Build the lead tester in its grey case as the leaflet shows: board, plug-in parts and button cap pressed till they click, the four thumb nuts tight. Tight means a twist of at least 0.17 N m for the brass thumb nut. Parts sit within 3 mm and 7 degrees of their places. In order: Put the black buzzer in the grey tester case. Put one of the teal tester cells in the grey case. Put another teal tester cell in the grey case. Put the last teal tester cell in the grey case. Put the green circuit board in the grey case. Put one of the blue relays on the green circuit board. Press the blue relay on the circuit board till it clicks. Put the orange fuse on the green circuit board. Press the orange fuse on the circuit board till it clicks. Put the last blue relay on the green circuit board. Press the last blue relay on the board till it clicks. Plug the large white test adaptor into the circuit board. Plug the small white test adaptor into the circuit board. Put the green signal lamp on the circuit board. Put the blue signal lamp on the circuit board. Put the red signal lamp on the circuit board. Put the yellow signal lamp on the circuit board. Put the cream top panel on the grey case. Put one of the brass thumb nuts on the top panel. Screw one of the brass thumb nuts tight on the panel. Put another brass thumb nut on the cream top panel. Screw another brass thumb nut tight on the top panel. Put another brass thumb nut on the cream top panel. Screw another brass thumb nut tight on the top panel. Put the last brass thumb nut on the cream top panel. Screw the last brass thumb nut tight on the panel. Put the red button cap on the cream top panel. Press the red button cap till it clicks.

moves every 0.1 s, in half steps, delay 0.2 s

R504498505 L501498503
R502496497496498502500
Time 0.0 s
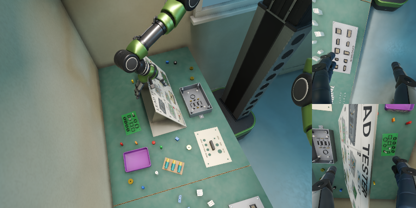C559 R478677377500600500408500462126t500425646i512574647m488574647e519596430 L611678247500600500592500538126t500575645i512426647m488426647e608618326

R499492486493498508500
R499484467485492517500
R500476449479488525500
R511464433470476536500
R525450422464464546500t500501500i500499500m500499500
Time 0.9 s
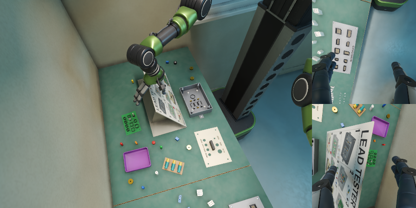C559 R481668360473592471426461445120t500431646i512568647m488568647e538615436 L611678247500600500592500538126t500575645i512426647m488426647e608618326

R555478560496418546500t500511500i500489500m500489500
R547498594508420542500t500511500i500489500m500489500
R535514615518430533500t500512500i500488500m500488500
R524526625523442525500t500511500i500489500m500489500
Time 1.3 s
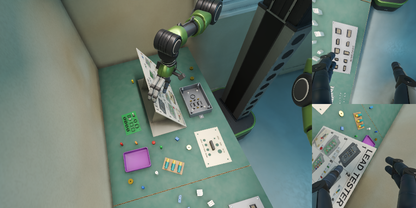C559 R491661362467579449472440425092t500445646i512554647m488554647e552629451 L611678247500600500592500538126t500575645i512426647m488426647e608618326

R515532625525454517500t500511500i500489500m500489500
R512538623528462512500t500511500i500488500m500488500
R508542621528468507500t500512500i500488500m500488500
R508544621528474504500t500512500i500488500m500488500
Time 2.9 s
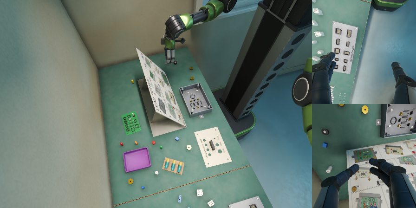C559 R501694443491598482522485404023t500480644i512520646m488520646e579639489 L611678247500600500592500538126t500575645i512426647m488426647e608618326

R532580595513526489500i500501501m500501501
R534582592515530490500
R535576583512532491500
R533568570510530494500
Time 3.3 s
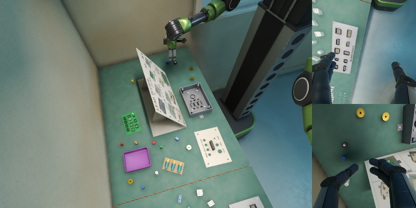C559 R506707460497600492508492401026t500478645i512521647m488521647e583638491 L611678247500600500592500538126t500575645i512426647m488426647e608618326

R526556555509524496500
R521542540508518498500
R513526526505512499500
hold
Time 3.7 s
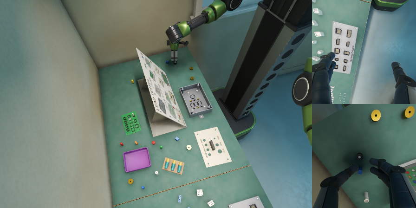C559 R511719471500600498491498400026t500478645i512521647m488521647e584638491 L611678247500600500592500538126t500575645i512426647m488426647e608618326

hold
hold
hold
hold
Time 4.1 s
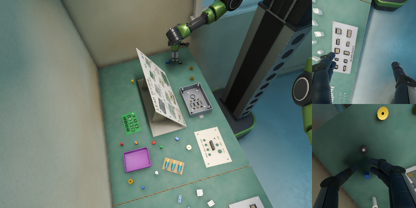C559 R512721473500600500487500401026t500478645i512521647m488521647e584638490 L611678247500600500592500538126t500575645i512426647m488426647e608618326

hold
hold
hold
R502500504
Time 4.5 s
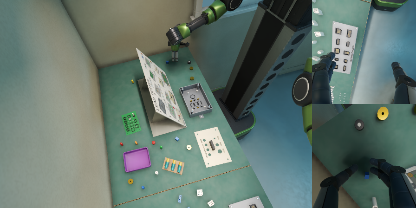C559 R512721473500600500487500401026t500478645i512521647m488521647e584638490 L611678247500600500592500538126t500575645i512426647m488426647e608618326

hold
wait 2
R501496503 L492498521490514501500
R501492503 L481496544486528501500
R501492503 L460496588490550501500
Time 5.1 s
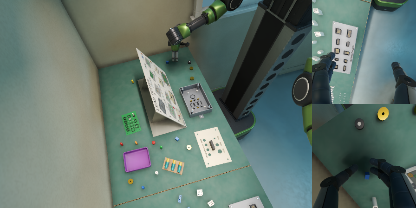C559 R512721473500600500487500401026t500478645i512521647m488521647e585638491 L611678247500600500593500538126t500575645i512426647m488426647e608619327

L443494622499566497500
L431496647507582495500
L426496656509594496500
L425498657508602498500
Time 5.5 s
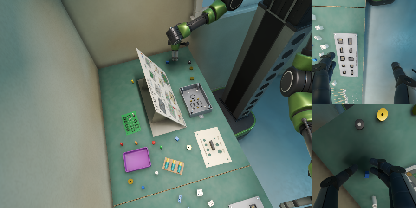C559 R512720474500600500487500401026t500478645i512521647m488521647e585638491 L604677262499600496600501509126t500575645i512426647m488426647e608632349

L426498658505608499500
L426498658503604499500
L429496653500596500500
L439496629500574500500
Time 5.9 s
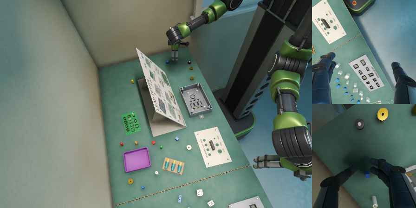C559 R512720474500600500487500401026t500478645i512521647m488521647e585638491 L590677288500600500587500450126t500575645i512426647m488426647e613638377

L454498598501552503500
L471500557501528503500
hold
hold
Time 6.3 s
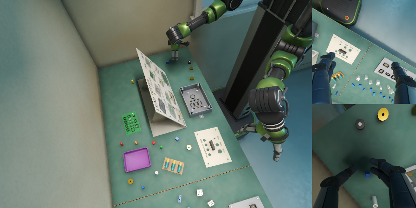C559 R512720474500600500487500401026t500478645i512521647m488521647e585638491 L580676310501600499558499419126t500575645i512426647m488426647e623638391

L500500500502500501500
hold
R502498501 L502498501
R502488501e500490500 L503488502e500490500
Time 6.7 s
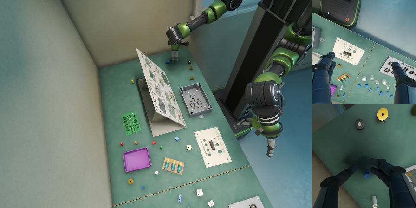C559 R512720474500600500487500401026t500478645i512521647m488521647e585638491 L579676311500600500556500417126t500575645i512426647m488426647e623638391

R502472501e500474500 L503472502e500474500
R502458501e500458500 L502456501e500458500
R502452501e500450500 L502452501e500450500
R502460501e500456500 L502460501e500456500
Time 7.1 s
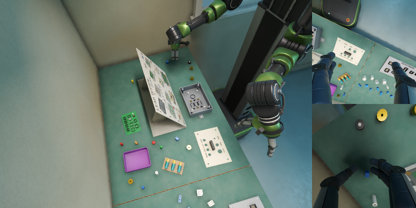C559 R512717474500600500487500401026t500478645i512521647m488521647e585635491 L579674311500600500556500417126t500575645i512426647m488426647e623635391

R502474501 L502476501
hold
L502496501
hold
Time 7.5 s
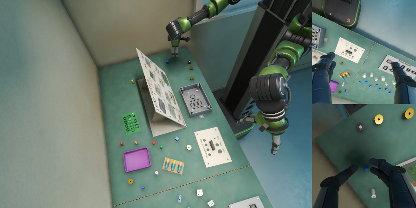C559 R512711474500600500487500401026t500478645i512521647m488521647e585629491 L579668311500600500556500417126t500575645i512426647m488426647e623629391

hold
hold
R515500502500518500500
R529498498499538502500
R548498498494568506500
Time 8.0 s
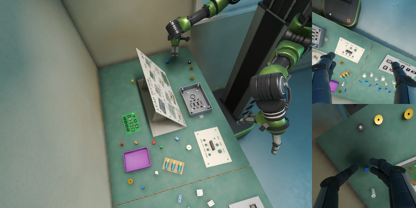C559 R513711474500600500485500401026t500478645i512521647m488521647e585629491 L579667311500600500556500417126t500575645i512426647m488426647e623630391

R558498497488590512500
R564500498484608516500
R562502497484614516500
R558504497485618510500
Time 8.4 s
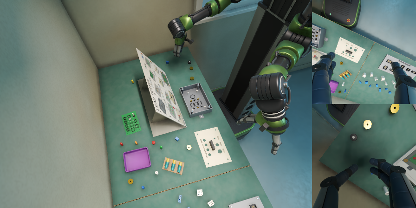C559 R521711473493600496442493419026t500478645i512521647m488521647e591628493 L579667311500600500556500417126t500575645i512426647m488426647e623630391

R553508496487618502500
R550514497492618491500
R549520496497614482500
R541530496500602477500
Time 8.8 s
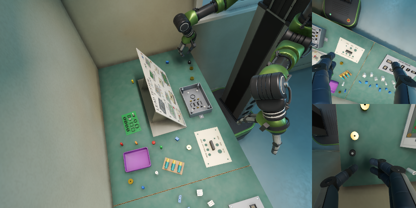C559 R531712472487599496404486477026t500478645i512521647m488521647e599627493 L580667311500600500556500417126t500575645i512426647m488426647e623630391

R532538498500584477500
R519540499500556484500
R509536501
R503524502
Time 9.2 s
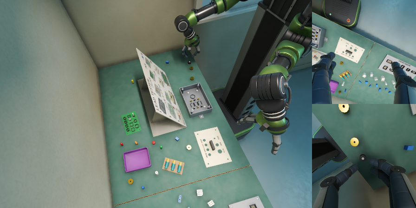C559 R537718471499600500404499529026t500478645i512521647m488521647e598627490 L579667311500600500556500417126t500575645i512426647m488426647e623630391

hold
hold
hold
hold
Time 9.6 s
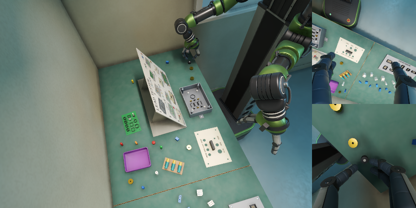C559 R537721471500600501405500533026t500478645i512521647m488521647e597627490 L579667311500600500556500417126t500575645i512426647m488426647e623630391

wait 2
R501518498
R501534498
R501548498
R500546500
R502532501
